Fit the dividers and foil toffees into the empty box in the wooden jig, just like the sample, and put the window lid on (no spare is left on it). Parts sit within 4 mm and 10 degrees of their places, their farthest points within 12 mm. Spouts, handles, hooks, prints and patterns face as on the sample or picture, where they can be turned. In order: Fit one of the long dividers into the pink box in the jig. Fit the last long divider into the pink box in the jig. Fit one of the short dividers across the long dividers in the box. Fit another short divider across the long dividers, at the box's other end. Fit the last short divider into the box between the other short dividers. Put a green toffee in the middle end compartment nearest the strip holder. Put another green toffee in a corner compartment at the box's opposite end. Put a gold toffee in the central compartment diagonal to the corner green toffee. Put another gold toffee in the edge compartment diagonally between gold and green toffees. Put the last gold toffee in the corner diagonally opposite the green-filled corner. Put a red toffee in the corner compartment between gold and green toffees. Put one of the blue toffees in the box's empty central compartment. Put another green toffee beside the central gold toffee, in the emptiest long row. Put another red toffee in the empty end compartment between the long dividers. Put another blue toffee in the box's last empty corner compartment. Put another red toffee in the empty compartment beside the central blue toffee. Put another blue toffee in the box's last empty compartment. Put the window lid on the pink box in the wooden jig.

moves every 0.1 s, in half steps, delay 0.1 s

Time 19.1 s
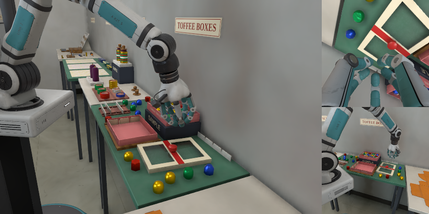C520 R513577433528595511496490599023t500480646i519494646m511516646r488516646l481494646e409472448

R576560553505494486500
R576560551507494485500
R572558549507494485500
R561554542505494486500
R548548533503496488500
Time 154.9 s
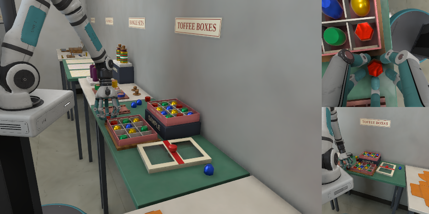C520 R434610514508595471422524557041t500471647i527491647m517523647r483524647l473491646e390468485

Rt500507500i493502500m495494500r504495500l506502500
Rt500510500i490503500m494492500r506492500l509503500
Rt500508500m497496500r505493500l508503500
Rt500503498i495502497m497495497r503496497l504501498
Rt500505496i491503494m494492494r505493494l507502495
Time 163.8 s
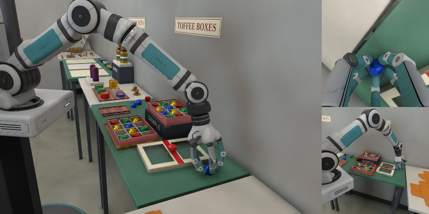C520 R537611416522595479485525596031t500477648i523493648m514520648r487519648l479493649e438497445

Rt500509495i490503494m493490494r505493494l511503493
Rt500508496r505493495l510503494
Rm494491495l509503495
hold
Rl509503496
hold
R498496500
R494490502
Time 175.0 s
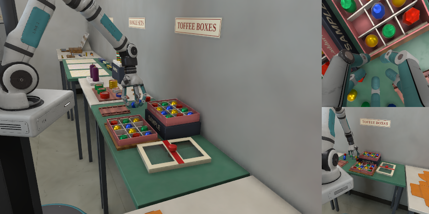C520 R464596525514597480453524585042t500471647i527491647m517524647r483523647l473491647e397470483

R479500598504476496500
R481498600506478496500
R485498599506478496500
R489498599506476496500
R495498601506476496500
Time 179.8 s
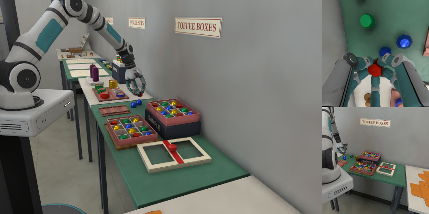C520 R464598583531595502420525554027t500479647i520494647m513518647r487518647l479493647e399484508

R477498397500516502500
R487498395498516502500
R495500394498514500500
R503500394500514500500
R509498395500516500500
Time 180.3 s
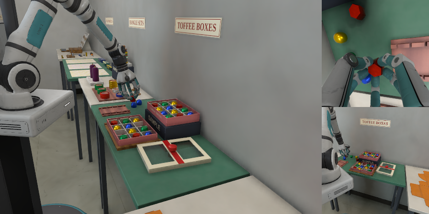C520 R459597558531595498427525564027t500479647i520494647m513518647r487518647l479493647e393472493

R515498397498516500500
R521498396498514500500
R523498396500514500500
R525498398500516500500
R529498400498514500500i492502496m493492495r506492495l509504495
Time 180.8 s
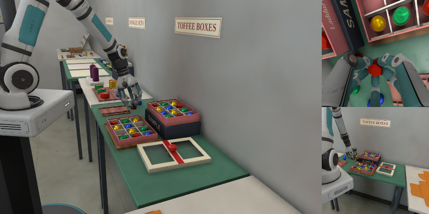C520 R463597530530595494437524573027t500479647i520494647m513518647r487518647l479493647e391467480

R533500401498514500500
R532506406498514500500
R527520420500512500500
R520532439500510498500
R514530465
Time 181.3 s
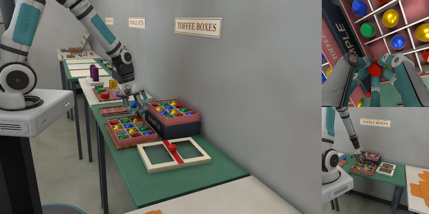C520 R472600501528595490447524582027t500479647i520493647m513518647r487518647l480493646e393466472

R505520486
R500508494
hold
hold
hold
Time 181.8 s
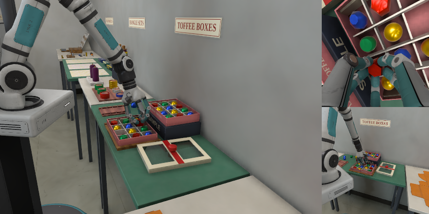C520 R474605496529595489450525583027t500479647i520493647m513518647r487518647l480494646e397467473

R498504500
R498508500t500505497i494502497m495494496r505494496l506502497
R498506500t500502499i498501499m498498499r502498499l502501499
Rt500499500i501500500m500501500r500501500l499500500
Rr499501500
Rt500499500m500501500l499500500
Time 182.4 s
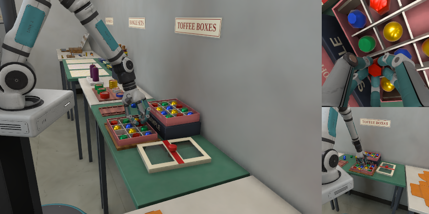C520 R474606497529595489450525583029t500478647i521493647m514519647r487518647l479493647e398468473

Rt500499500i501500500m501501500r499500500l498500500
Rt500497500i503499500m502502500r498502500l496499500
Rt500495500i505498499m503504499r497504500l494498500
Rm502503500r498503500l493498501
Rm501501500l493498501
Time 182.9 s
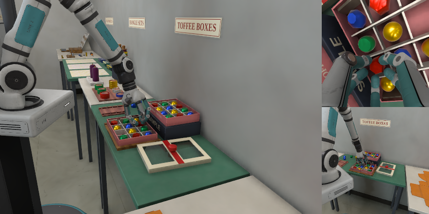C520 R474606497529595489450525583035t500475647i524493647m516521647r485521647l477492646e398468473

Ri501500500l493498501
Rl496499501
Rl501501501
Rl503501500
hold
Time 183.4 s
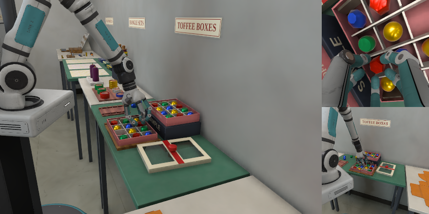C520 R474606497529595489450525583039t500472647i526492646m516522647r484522647l471491647e398468473

R498496500
R496488504
R495478512t500499500i501499501m501501500r499501500l499500500
R490458537
R484440561500498500500t500499500
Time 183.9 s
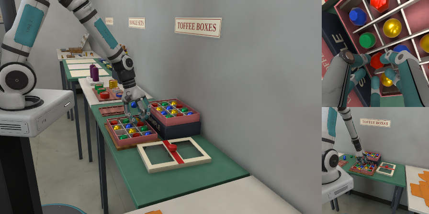C520 R473603499529595489450525583040t500472647i527491647m517523647r483523647l473491647e396467473

R480446582500496502500
R476466592500496502500
R475484598500496500500
R475494598500496500500
R477498598500494500500
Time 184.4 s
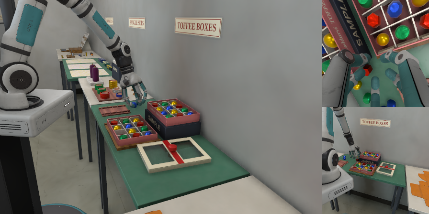C520 R467593523529595490447525581041t500471647i527491647m517523647r483523647l472491647e391466478

R475498598
R475498598502496500500
R475500598502496500500
R477506598502496500500
R476514596502496502500
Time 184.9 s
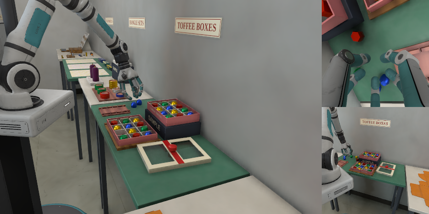C520 R461593548530595490444525579041t500471647i527491647m517523647r483523647l472491647e393471490

R478528586502496502500
R483538569500496500500
R489532545
R493518520502498500500
R496506504
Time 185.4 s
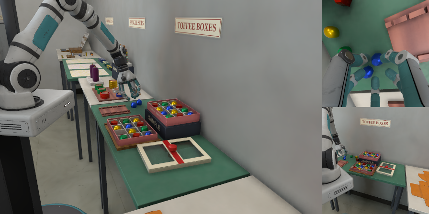C520 R457601570529595491442525577041t500471647i527491647m517523647r483523647l472491647e396480505

hold
hold
hold
R504512498500498500500
R506526498500496500500
R510534497
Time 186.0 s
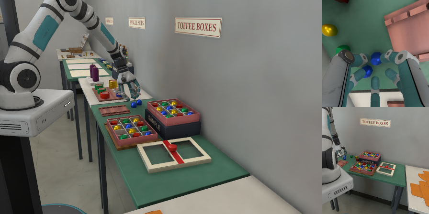C520 R457603570529595492441525577041t500471647i527491647m517523647r483523647l472491647e396481506

R510534497502498498500
R508528495
R504516496
R502506498
hold
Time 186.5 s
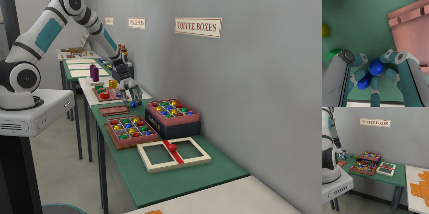C520 R459611570530595493440525576041t500471647i527491647m517523647r483523647l472491647e399485509

hold
Rt500502500i497501500m498499500r502498500l502500500
Rt500506500i494502500m496496500r504495500l505501500
Rt500509500i491503500m495493500r506493500l509503500
Rt500511500i494502500m494491500r505493500l511504500
Rt500501499i496502499m500499499r504495499l506502499
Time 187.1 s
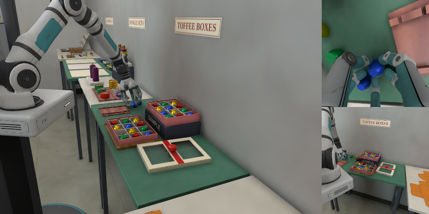C520 R459612570530595493440525576031t500477647i522492648m514520647r486519648l477493647e399485509

R498498498t500503498i494502497m497496497r503496497l503501498
Rt500507496i489504495m494492495r506492495l507502495
Rt500507497i490503495m494492496r505493495
Rr505493496
Rm496493496
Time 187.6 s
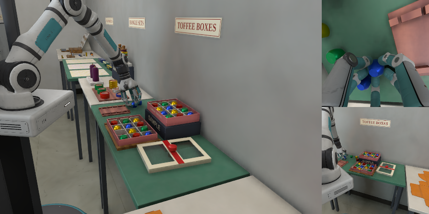C520 R459612570530595493440525576029t500478647i521493648m513519647r487518647l478493647e399485509

hold
hold
R497490492500502500500m495492496
R497478484500508500500
R497458462500520500500l508503496
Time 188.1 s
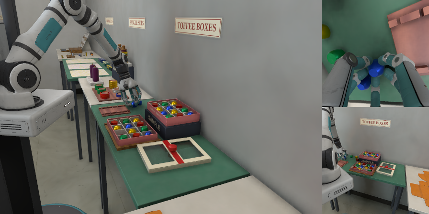C520 R459611570530595493440525576029t500478647i521493647m514519647r487518647l478493647e399484508

R498442438500530500500t500507497r506493496
R496446418500540500500i490503495r506492496
R495462404500548500500m495491496r506492495l509503496
R495482400498552502500i489504495m494491496r506491495
R497492400498552502500
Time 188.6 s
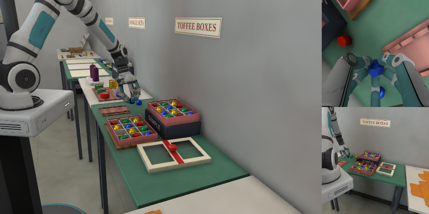C520 R458599549525595483471524593029t500478647i521493647m514519647r487518647l478493647e396475497

R497498400500552500500t500508496m494491495
R497498398500552500500
R495498398498552500500
R495498400498552500500
R497498400500552500500
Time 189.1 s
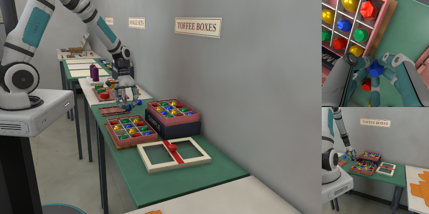C520 R457599521514595473518524595029t500478647i521493647m513519647r487518647l478493647e395470486

R497498398500552500500
R497498398498550500500
R497498398498550500500
R495500400498552500500
R495504402500550500500
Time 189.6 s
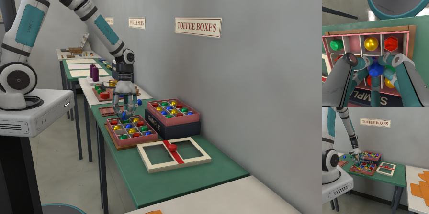C520 R456599496501595470557524578029t500478647i521493647m513519647r487518647l478493647e395467475

R496514412500544500500
R497524428498536500500
R499524454498522500500
R498518476500510500500
R497508490500504498500
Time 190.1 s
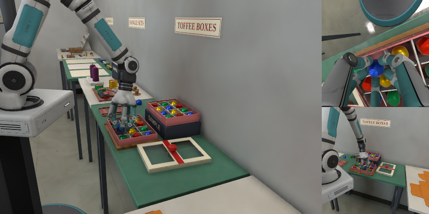C520 R455604475489595472582525551029t500478647i521493647m513519647r487518647l478493647e399467469

hold
hold
hold
R498502498
R498508498t500505498i491502496m496493497r505494497l507502497
Rt500502499i497501499m499498499r502498499l502501499
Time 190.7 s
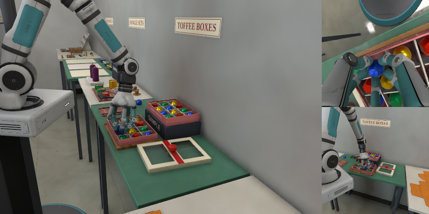C520 R455605474489595472583524550029t500478647i521493647m513519647r487518647l478493647e400468469

Rt500499500i501500500m500501500r500501500l499500500
hold
Rt500499500i501500500m500500499r499500500
Rt500498500m501500500r499500500l499499500
Rt500496500i503499499m502502499r498502499l497499500
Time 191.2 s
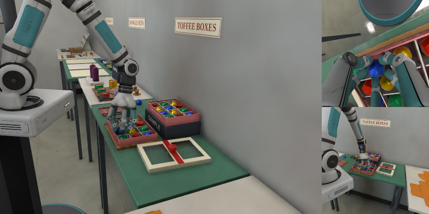C520 R455606474489595472583524550032t500477647i523493648m514521647r486520648l477493647e400468469

Rt500494500i504498500m503503500r497503499l496498500
Rm502503500l497499500
Rt500498500i502499500m501500500r499502500
hold
Rt500501500
hold
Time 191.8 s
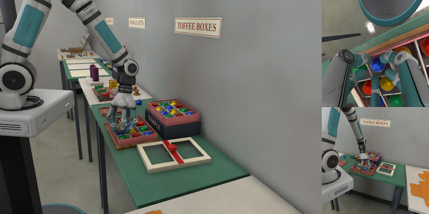C520 R455606474489595472583524550040t500472647i527491647m517522647r484523647l473491647e400468469

hold
R498492498502502502500t500503500i495502499m498497500r502497500l504501500
R498488498504502502500t500507500i494502499m495494500r504494500l507502500
R500490496510502501500t500507500m494492500r506491500l507502500
R500494494518504503500i495502500m496496500r503495500l506502500
R499498492526508504500t500505500i496501500m497496500r503495500l505502500
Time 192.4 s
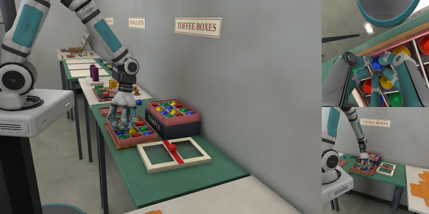C520 R455604474488596476583523550029t500478647i522493646m513518647r487519647l478493647e399467468

R501498492530510504500i496501500
R501498492532510504500t500503499i497501498m497496498r503496498l505502498
R501498492532510502500t500506497i492503496m494492495r506492495l509503495
R501498492528510502500t500501500i499501500m500499500r501500500l501500500
R502498494524508500500t500499501m501502501r499502501
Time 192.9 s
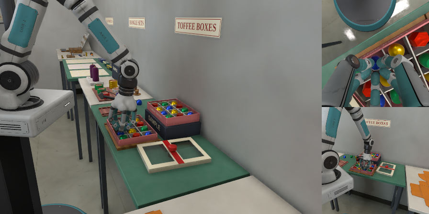C520 R456604473484599504587512548014t500484646i516495645m509512645r491512645l486495646e399467462

R500502496516504501500i502499502l496499502
R498506496
R498508498502502500500
R498506500
R494502500
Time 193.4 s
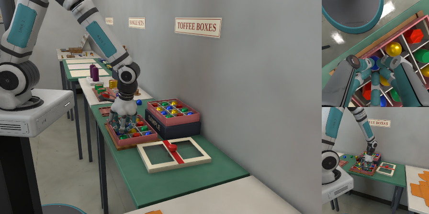C520 R456606473483597517589507545017t500483647i516495646m510514646r490514646l484495646e401467459

R492500503
R492498503
R494498502
hold
R498496500t500498500i502499500m501501500r499502500l498499500
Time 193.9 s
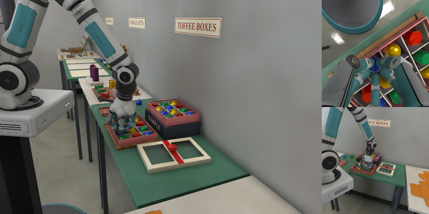C520 R455606474483597517589507545018t500483647i516495646m510514646r490514646l484495646e400467459

R498488498t500495500i505498500m503504500r497504500l495498500
R500482496t500493500i507498500m504505500r496505500l494498500
R500486496t500495500
Rr498503500
hold
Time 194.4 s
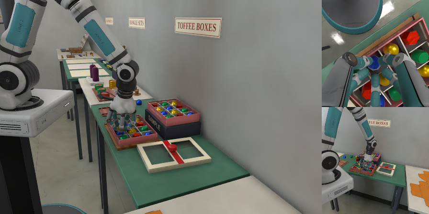C520 R455604474483597517589507545029t500477647i522493646m513518646r487518646l479493646e398466459

hold
R500488496500496500500t500498500i501500500m501502500r499502500l498499500
R506478494500492500500t500495500i505498500m503505500r497504500l495498500
R517474489498480498500t500494500m504505500r496505500l494498500
R529476482498466496500
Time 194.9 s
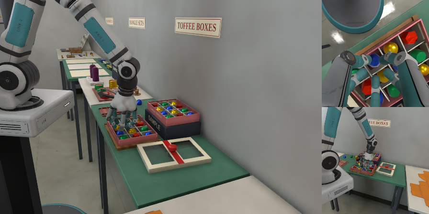C520 R456601473483597516587507549036t500473647i525492646m515521646r485521646l475492646e397466459

R538484475498456496500
R546494471498448494500
R550498469497444492500
R548498469498444494500
R546498471498444494500
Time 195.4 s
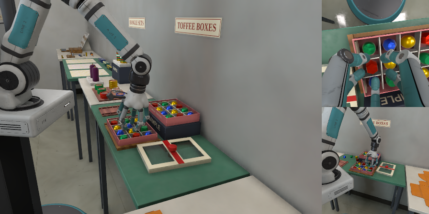C520 R469598466483598506556505583044t500470647i528491646m518524646r482524646l472491646e403468459

R548500471497444492500
R548498469499446492500
R546498469501446492500
R546498469501444492500
R548498469501444492500
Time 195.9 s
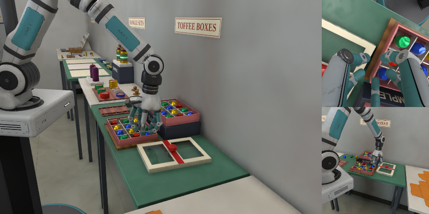C520 R482598458488599498506503600044t500470647i528491646m518524646r482524646l472491646e410472458

R548498469502444494500
R548498469504444494500
R548498469504444494500
R546498469504444494500
R546498469506444494500
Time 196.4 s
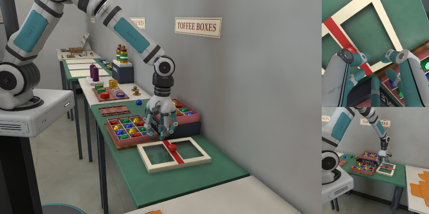C520 R496598449495600496455502589044t500470647i528491646m518524646r482524646l472491646e416475456

R546498469506446496500
R542498471504452496500
R532500476504460496500
R519500485504474498500
R510500493502488500500
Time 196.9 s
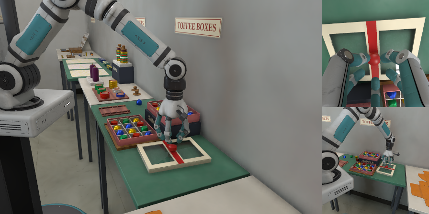C520 R508598442500600500421500561044t500470647i528491646m518524646r482524646l472491646e422480452

R502500498
hold
hold
hold
R498510500
R496524502500498498500
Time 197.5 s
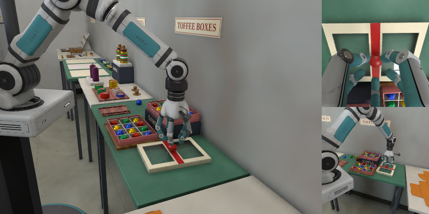C520 R509599442500600500419500559044t500470647i528491646m518524646r482524646l472491646e423481451

R496532502
R498532502
R498526500
R498516498
hold
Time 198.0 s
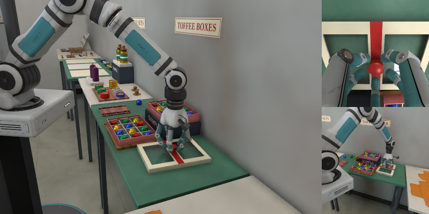C520 R508607443500600500418500558044t500470647i528491646m518524646r482524646l472491646e426484451

hold
Rt500502500i499501500m499499500r501499500l501501500
R498498500t500505500i496502500m497496500r503496500l505502500
Rt500509500i492503500m495493500r505493500l508503500
Rt500510500i490503500m494491500r506491500l510503500
R498498498t500511500i489503500m493491500r507491500l511503500
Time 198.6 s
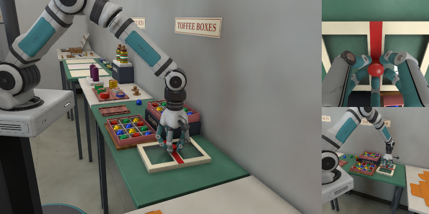C520 R508607443500600500419500558033t500476647i524493647m515520647r485520647l477493647e427484451

Rt500503499i498500499m499498499r503496499l504501499
Rt500506495i491503494m494492494r505493494l508503494
Rt500512492i483505489m489484488r510486489l516505489
Rt500511493i484505491m490486490r509488491l514505491
Ri486505492m491487492
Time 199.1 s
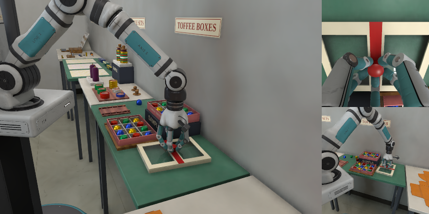C520 R508608443500600500419500558026t500479646i521493646m513518646r487517646l480494646e427484451

Rr509489493
Rt500510495
Rl513504493
R498496498
R498490498
R496480496500502500500
R487460491500508500500
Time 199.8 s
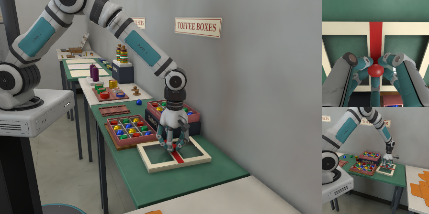C520 R508607443500600500419500558026t500479646i521493646m513518646r487517646l480493646e426484451

R473440484500518500500
R451428481500532500500
R429428485500544500500t500511494i485505491m491486491r510489492l514505492
R420430505500550500500t500513494i483506490m490484490r511487491l516506491
R418436530502554502500t500514493i481507489m489482488r512485489l518506490
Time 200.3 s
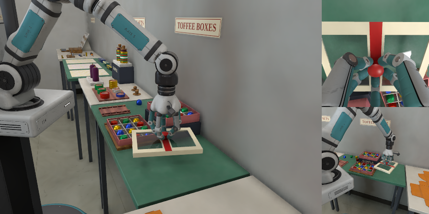C520 R500594439501600500431501572026t500479646i521493646m513518646r487517646l480493646e413474451

R425456551502556502500t500515492i480507488m488481487r513484488l519506489
R434476565500556502500
R443490574500554502500
R449498578500554502500
R453504579500556500500
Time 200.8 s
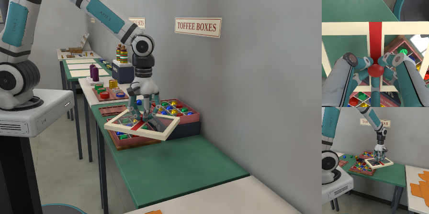C520 R479582453501600500480500598026t500479646i521493646m513517646r488517646l481494646e393464456

R455510581502556500500
R460524583502556500500
R463540581502554502500
R469550570502546500500
R474548556502538500500
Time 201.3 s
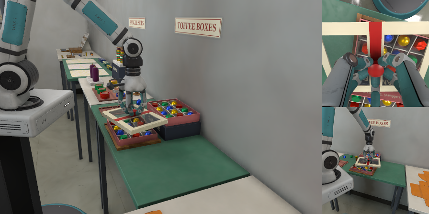C520 R469586474501600499527501596026t500479646i521493646m513517646r488517646l481494646e388463461

R484532535502526500500
R493516517500514500500
R496506504t500512493i483507490m490484489r510487491l515505491
R498500498502500500500t500510495i486506493m492486492r508490494l512504494
hold
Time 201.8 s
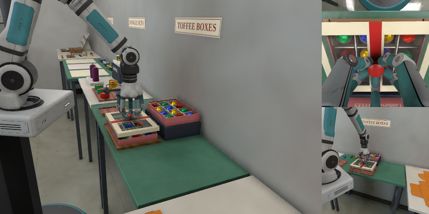C520 R464595485500600499551501586026t500479646i521493646m513517646r488517646l481494646e392464465

hold
R498504498i486506492m491486491
R500508498502502502500
R500510498
R500508498
